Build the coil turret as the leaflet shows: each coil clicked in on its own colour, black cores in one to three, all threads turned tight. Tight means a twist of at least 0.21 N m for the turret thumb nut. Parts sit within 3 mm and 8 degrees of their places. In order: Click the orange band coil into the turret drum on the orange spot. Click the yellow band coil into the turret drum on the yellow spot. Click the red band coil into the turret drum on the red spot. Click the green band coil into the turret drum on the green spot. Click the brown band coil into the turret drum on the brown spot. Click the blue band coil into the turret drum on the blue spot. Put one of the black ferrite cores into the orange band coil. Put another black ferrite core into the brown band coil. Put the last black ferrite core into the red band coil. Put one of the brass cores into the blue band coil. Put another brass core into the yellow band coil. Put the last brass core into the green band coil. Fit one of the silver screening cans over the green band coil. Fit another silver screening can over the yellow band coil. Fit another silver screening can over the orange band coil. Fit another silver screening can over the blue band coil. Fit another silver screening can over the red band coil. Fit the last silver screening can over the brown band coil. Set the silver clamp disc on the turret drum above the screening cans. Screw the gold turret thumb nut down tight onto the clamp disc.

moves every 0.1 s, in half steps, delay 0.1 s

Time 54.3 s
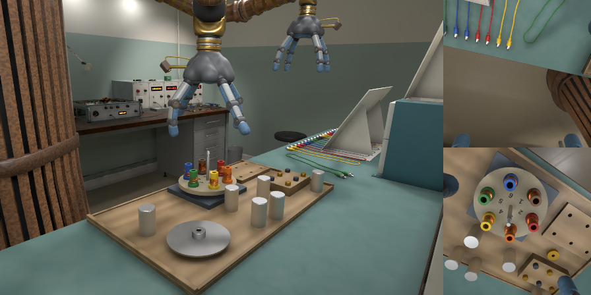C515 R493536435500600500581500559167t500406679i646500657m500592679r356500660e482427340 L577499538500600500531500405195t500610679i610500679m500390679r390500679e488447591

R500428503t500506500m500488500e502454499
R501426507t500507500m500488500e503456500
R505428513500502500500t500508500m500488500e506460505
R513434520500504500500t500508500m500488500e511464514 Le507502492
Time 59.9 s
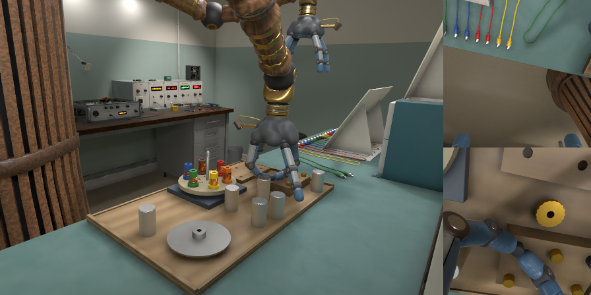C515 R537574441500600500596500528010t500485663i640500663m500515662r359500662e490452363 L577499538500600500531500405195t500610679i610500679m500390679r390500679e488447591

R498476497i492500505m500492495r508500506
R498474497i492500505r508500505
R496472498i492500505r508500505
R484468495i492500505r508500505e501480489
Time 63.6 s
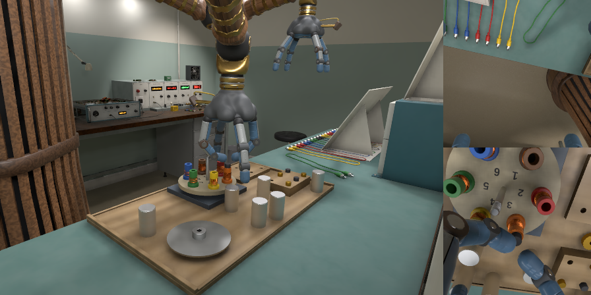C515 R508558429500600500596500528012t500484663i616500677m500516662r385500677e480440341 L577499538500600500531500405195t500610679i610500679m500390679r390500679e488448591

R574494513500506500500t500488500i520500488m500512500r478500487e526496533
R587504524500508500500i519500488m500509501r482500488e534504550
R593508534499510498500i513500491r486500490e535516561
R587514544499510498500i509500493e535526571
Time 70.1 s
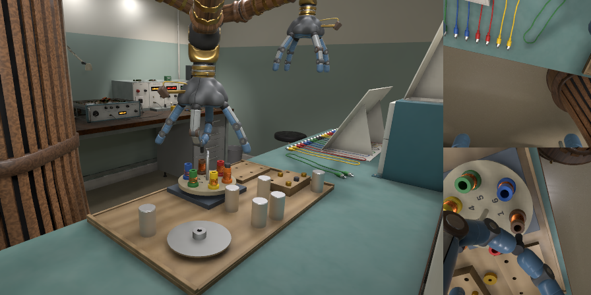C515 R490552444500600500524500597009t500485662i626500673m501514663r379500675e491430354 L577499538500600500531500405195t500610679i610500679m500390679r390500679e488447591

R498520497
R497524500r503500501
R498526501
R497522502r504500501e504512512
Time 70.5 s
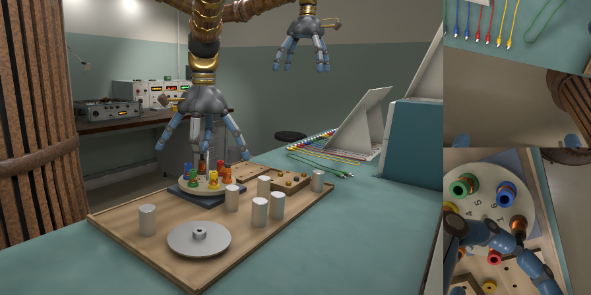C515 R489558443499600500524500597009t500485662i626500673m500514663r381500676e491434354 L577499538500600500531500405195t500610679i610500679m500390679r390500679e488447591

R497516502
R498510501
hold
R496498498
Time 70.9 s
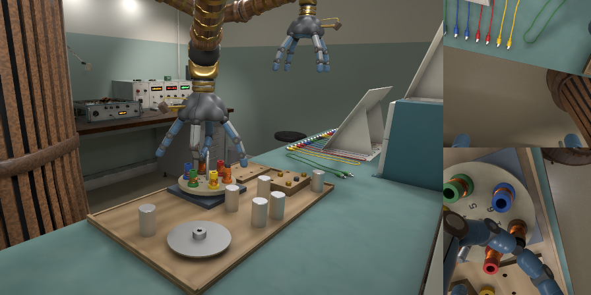C515 R489562444500600500524500597009t500485662i626500673m500514663r385500677e491436356 L577499538500600500531500405195t500610679i610500679m500390679r390500679e488447591

hold
Rt500504497m500494496
Rt500501499m500498498
R497496500t500499500m500501500
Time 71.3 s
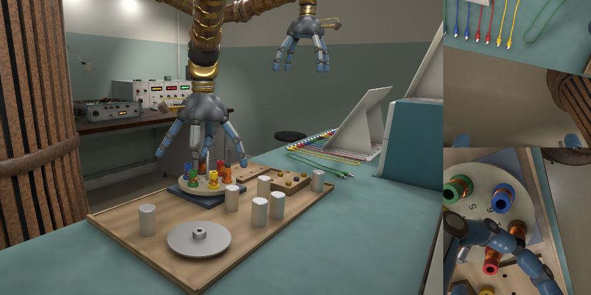C515 R489562444500600500524500597009t500485662i626500673m499514663r385500677e491436356 L577499538500600500531500405195t500610679i610500679m500390679r390500679e488447591

R497492500t500498500m500501500
R499486498t500498500m500502500
R499474498t500497499m500502499
R497460500t500495500i505500497m500507499r493500497
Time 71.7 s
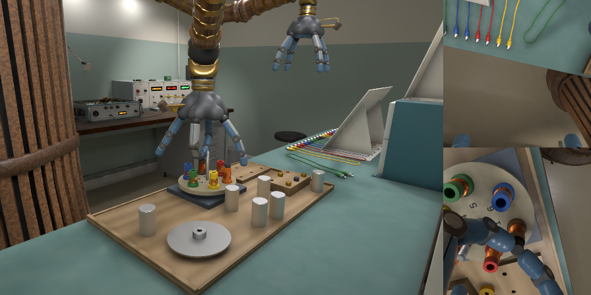C515 R489560444500600500524500597013t500483662i626500673m499516663r385500677e491435355 L577499538500600500531500405195t500610679i610500679m500390679r390500679e488447591

R497440500t500489501i510500493m501512500r484500492
R500422500t500491501i514500490m501511500r478500488e504444492
R504408505r480500488e505434496
R510406510500498500500i507500494r485500489e504434499
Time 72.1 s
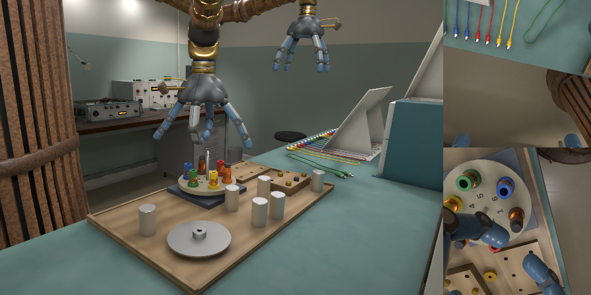C515 R490547444500600500524500597032t500473663i633500668m500525663r371500670e491427353 L577499538500600500531500405195t500610679i610500679m500390679r390500679e488447591

R524420517i505500496r491500492e509442511
R540442525500498500500i505500496m500501500r495500495
R561470533500496500500r497500497
R577494534500494500500i505500496r497500498
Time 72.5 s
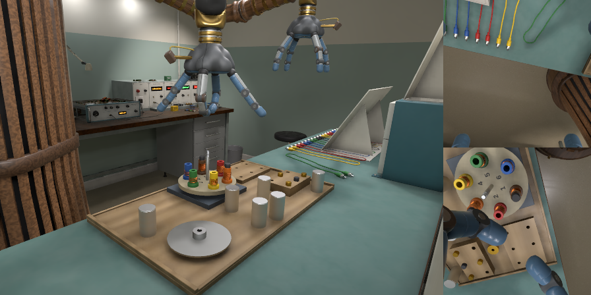C515 R495530448500600500522500597037t500471663i640500663m500528663r360500663e493414355 L577499538500600500531500405195t500610679i610500679m500390679r390500679e488448591

R587516526500492500500i504500496e521512540
R590528518500492500500r495500496
R590536508502494499500r495500495
R588542500502494499500e510536525
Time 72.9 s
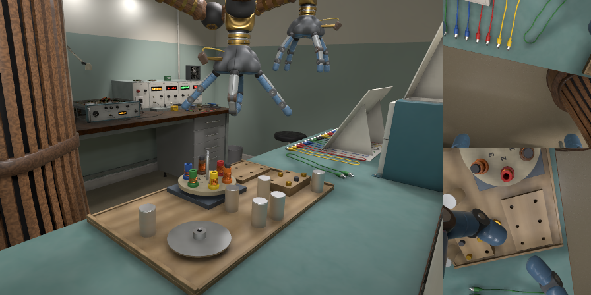C515 R514533455499600499517501599038t500471663i644500659m500529663r358500661e497416363 L577499538500600500531500405195t500610679i610500679m500390679r390500679e488447591

R587546488500494497500i501500499e507536522
R584548480500494497500r497500497e505538519
R581550470500494497500r497500497e502542516
R579550464500494497500r497500497e500544513
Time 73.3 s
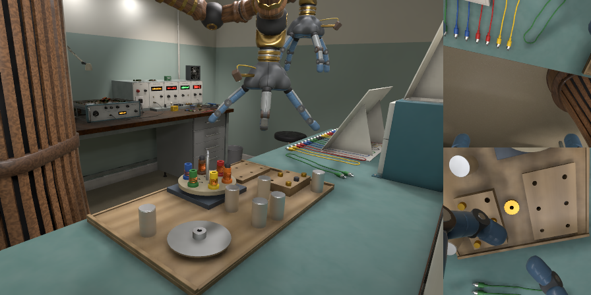C515 R534543453499600500512500599038t500471663i646500657m500529663r359500662e498423368 L577499538500600500531500405195t500610679i610500679m500390679r390500679e488447591

R572554456500494497500e497544510
R563558454500494497500r497500497e496548511
R545560460r497500497e495552514
R525560470500498497500r497500497e494546512
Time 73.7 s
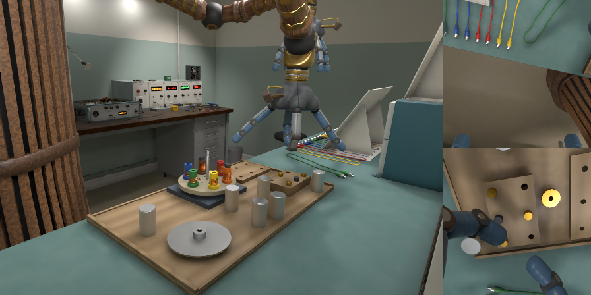C515 R549553446499600500508500600038t500471663i646500657m500529663r360500663e498433370 L577499538500600500531500405195t500610679i610500679m500390679r390500679e488448591

R508548484r497500497
R499530493
R496514498
hold
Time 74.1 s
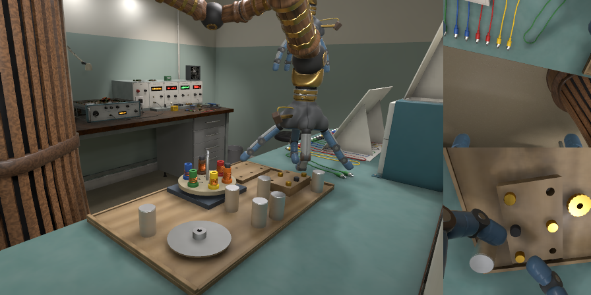C515 R554565441499600500506500600038t500471663i646500657m500529663r363500665e497440372 L577499538500600500531500405195t500610679i610500679m500390679r390500679e488448592

Rr494500495
hold
R499502498t500503500m500497500r491500492
R500520497t500505500m500495500
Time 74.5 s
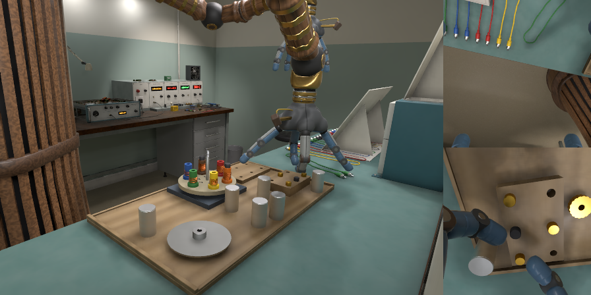C515 R554566441500600500506500600038t500471663i646500657m500529663r362500664e497440372 L577499538500600500531500405195t500610679i610500679m500390679r390500679e488448591

R499538496
R499540496t500505500m500495500
R500528497t500505500m500495500
R496514498m500495500
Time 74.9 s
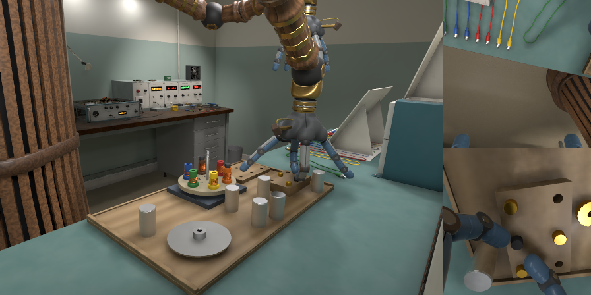C515 R555573441499600500506500600028t500476663i646500657m500524663r359500662e497446374 L577499538500600500531500405195t500610679i610500679m500390679r390500679e488448591

Rt500505500m500495500e503502510
Rt500505500m500495500
R499498498t500505500m500495500
Rt500505500m500495500
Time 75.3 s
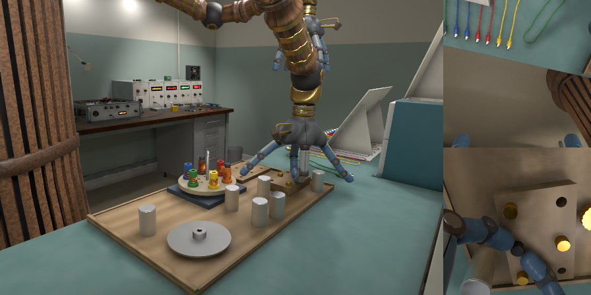C515 R555575441500600500506500600016t500483663i646500657m500518663r359500662e497446375 L577499538500600500531500405195t500610679i610500679m500390679r390500679e488448591

Rt500502500m500498500
Rt500502498i499500501m500497497r496500496
Rt500503496i494500505m500493494r499500499
R498498497t500505495i492500506m500491493r504500503
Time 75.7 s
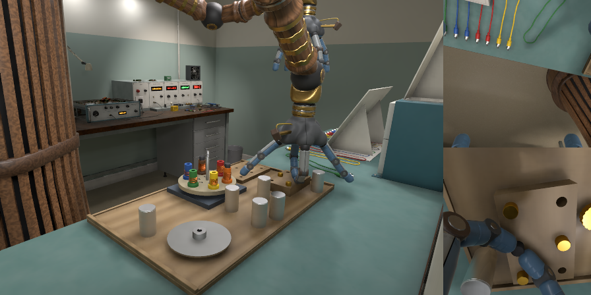C515 R555575441500600500506500600011t500485663i646500658m500516663r359500662e497446375 L577499538500600500531500405195t500610679i610500679m500390679r390500679e488448591

R499492498t500505496i492500506r506500505
R497486500i492500506r507500505
R496480498i492500506r504500503
R498476497i492500505r503500502
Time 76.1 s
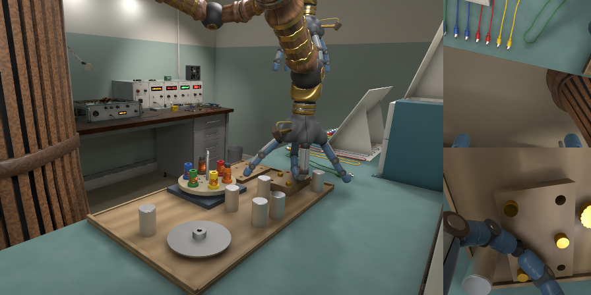C515 R555573441500600500506500600010t500486662i636500665m500515662r367500669e497445375 L577499538500600500531500405195t500610679i610500679m500390679r390500679e488448591

R499474498i492500505r504500502
R496470498i492500505r502500501
R489460499i492500504r503500502
R477454500500502500500i492500504r506500503e502468486
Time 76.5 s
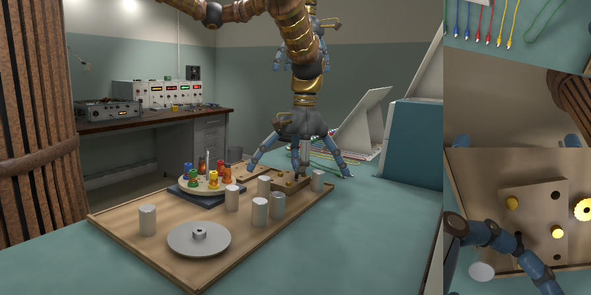C515 R555567441500600500506500600010t500486662i626500671m500515662r371500671e497442372 L577499538500600500531500405195t500610679i610500679m500390679r390500679e488448591

R452452500500504500500i493500504r506500503e500464477
R428452498500506500500e495460464
R413462499500508500500i496500503m499493496r504500502e489468460
R406470500501510502500i496500502r505500502e489478466
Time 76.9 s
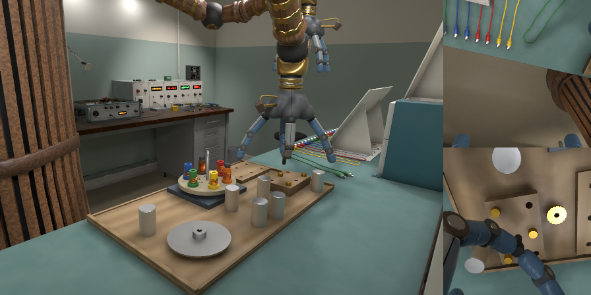C515 R543557441501600500510500599010t500486662i619500675m500515662r377500674e496433365 L577499538500600500531500405195t500610679i610500679m500390679r390500679e488448591

R403478499500510503500e489486473
R403482499500508503500r504500502e489492476
R402486501500508503500t500505497r503500501e489494476
R402490501501508502500e490498480
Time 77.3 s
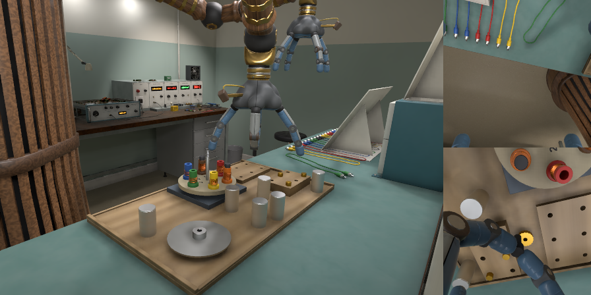C515 R522552441501600500517500599010t500486662i615500677m500515662r382500676e493428357 L577499538500600500531500405195t500610679i610500679m500390679r390500679e488447591

R413494499500508500500
R428496498498506501500
R449500499500504503500
R469502499
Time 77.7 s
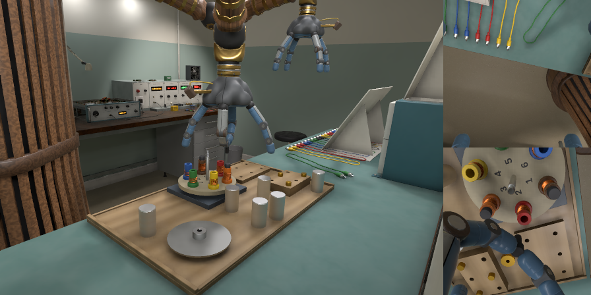C515 R506551441501600500522500598010t500486662i615500677m500515662r385500677e491428353 L577499538500600500531500405195t500610679i610500679m500390679r390500679e488447591

R484502499501502502500
hold
hold
hold
R498508497
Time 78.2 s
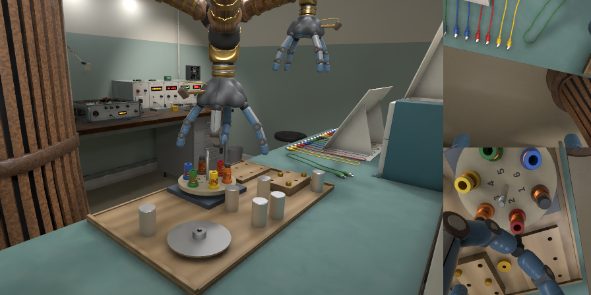C515 R502552442500600500524500597010t500486662i615500677m500515662r385500677e490429352 L577499538500600500531500405195t500610679i610500679m500390679r390500679e488447591

R496518495
R498524497e504512512
R499524498e504514512
R497524500
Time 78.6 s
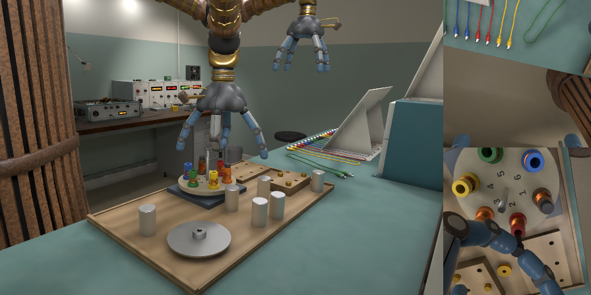C515 R502555441500600500524500597010t500486662i615500677m500515662r385500677e490431353 L577499538500600500531500405195t500610679i610500679m500390679r390500679e488447591

R496524498
R497522500
R497518500499500498500
Rm501492495
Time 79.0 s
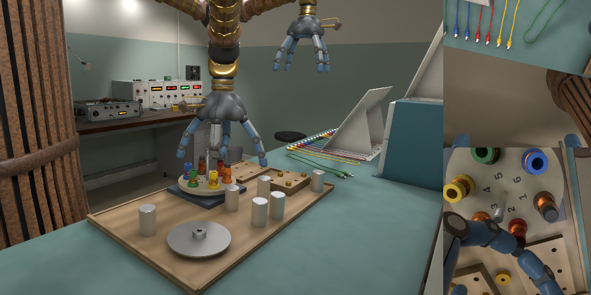C515 R502561441500600500524500597010t500486662i615500677m500515662r384500677e490435354 L577499538500600500531500405195t500610679i610500679m500390679r390500679e488447591

R497502500
hold
hold
R499496498t500504497m500494496
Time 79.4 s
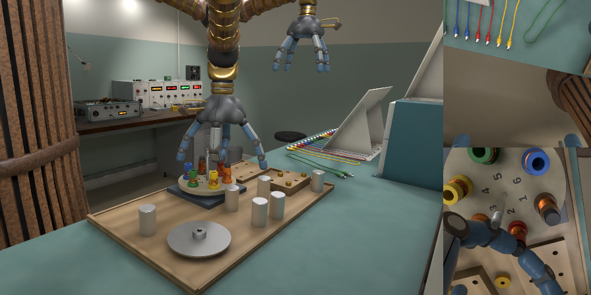C515 R502562441500600500524500597010t500486662i615500677m501515662r384500677e490436354 L577499538500600500531500405195t500610679i610500679m500390679r390500679e488448591

Rt500501499m500498499
R499492498t500499500m500501500
R497486500t500499500m500501500
R503476500t500498500m500502500
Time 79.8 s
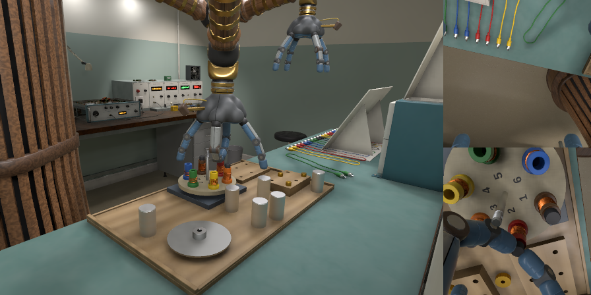C515 R502561441500600500524500597011t500485663i615500677m501516663r384500677e490435354 L577499538500600500531500405195t500610679i610500679m500390679r390500679e488448591

R513468500500498500500t500498499m500502499
R536472505500494500500t500494500i506500497m500506500r494500497e511472511
R561482510500492500500t500489500i516500491m500511500r482500491e517480525
R584498516500490500500t500490501i517500491m499510501r480500489e519494534
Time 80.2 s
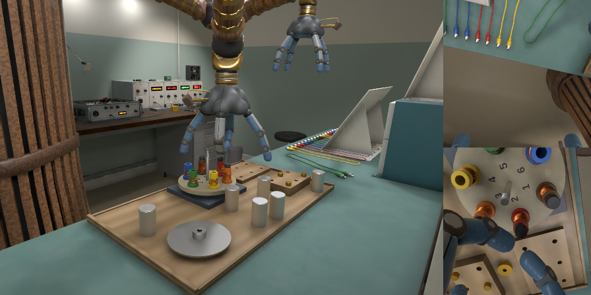C515 R506556442501600500522500598017t500482662i616500677m501518662r384500676e491431354 L577499538500600500531500405195t500610679i610500679m500390679r390500679e488447591

R596514516500490500500i517500490r481500488e520514545
R600524518500488500500t500497500i514500490r487500490e519526551
R596530516502488499500i513500490r490500492e517532550
R585532515500490497500m500501500r493500494e514532550
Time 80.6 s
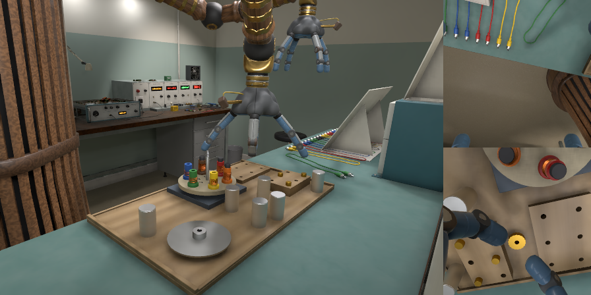C515 R527558446499600499513501599036t500472663i636500665m500528663r362500664e496432363 L577499538500600500531500405195t500610679i610500679m500390679r390500679e488448591

R573530512500492497500e512536551
R549524507500494497500i502500498e507528538
R527516502r499500499
R509508498500498497500i501500499
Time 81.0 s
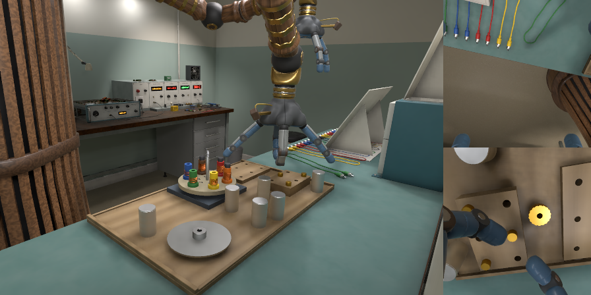C515 R543565449499600500507500600038t500471662i645500658m500529663r355500658e498438373 L577499538500600500531500405195t500610679i610500679m500390679r390500679e488447591

R500502497
hold
hold
R499520498t500502501m500497500
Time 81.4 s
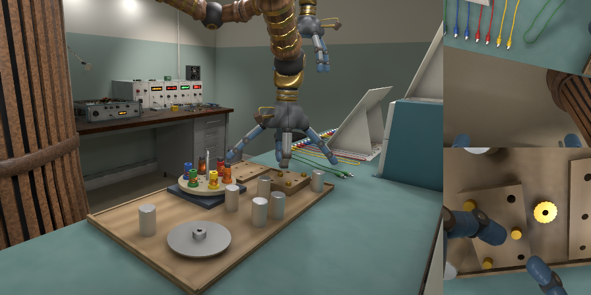C515 R545566449500600500506500600038t500471662i646500657m500529663r354500658e498439374 L577499538500600500531500405195t500610679i610500679m500390679r390500679e488447591

R500538497t500505501m500495500
R499540498t500505500m500495500
R499528498t500505500m500494500
R498514497t500505500m500494500
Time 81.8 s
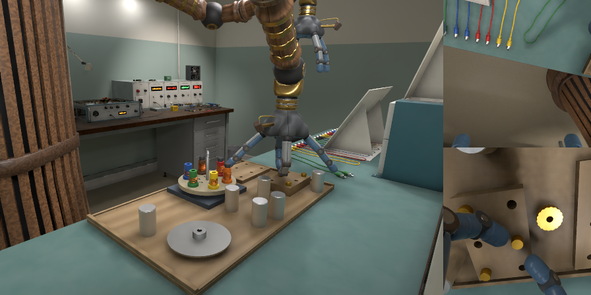C515 R545573449500600500506500600030t500475663i646500657m500525663r354500658e497444376 L577499538500600500531500405195t500610679i610500679m500390679r390500679e488447591

R496504498t500505500m500494500
Rt500505500m500494500
Rt500505500m500494500
Rt500505500m500494500
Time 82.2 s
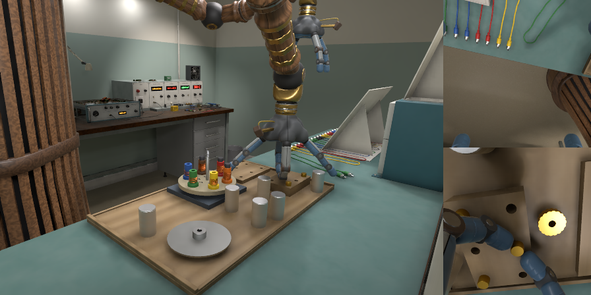C515 R545575449500600500506500600018t500481663i646500657m500518663r354500658e497446376 L577499538500600500531500405195t500610679i610500679m500390679r390500679e488447591

Rt500505500m500494500
Rt500501499m500498498
Rt500503496i496500504m500495495r504500503
Rt500505494i493500506m500491492r508500506
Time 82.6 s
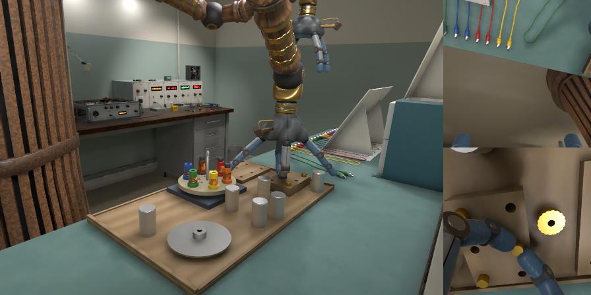C515 R545574449500600500506500600011t500484664i646500657m500515664r354500658e497446376 L577499538500600500531500405195t500610679i610500679m500390679r390500679e488447591

Rt500506495i493500506r508500506
R499492498i492500506r508500506e505498509
R499484498i492500506m500492495r508500506e505494506
R496480498t500505497i492500506r508500505e503490500
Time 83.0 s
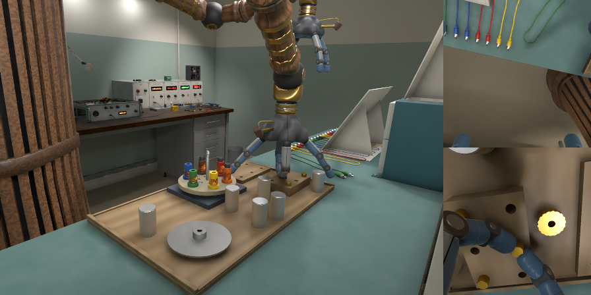C515 R545574449500600500506500600010t500485662i639500663m500514662r363500664e497445376 L577499538500600500531500405195t500610679i610500679m500390679r390500679e488447591

R496478498i492500505r508500505
R498474497i492500505r508500505
R496468498i492500505r507500504
R493460501500498500500i492500505r507500504
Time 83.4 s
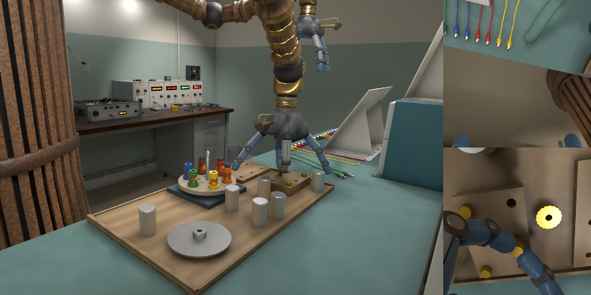C515 R545570449500600500506500600010t500485662i629500670m500514662r372500670e498442375 L577499538500600500531500405195t500610679i610500679m500390679r390500679e488447591

R482450504500496500500i492500504r507500504
R460444504500488500500e503462485
R437442506501478502500r506500503e501456479
R421450506501470502500i496500501r505500503e500460480
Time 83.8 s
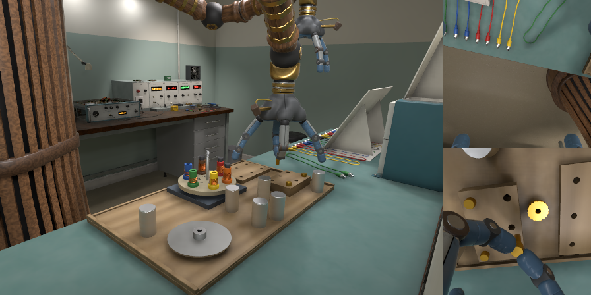C515 R541560450501600500502500600010t500485662i620500675m500514662r380500675e498434371 L577499538500600500531500405195t500610679i610500679m500390679r390500679e488447591

R412460500498468501500e497466480
R408472496498466501500e493474475
R407480491501466502500e493480478
R409484485501468502500e492480476
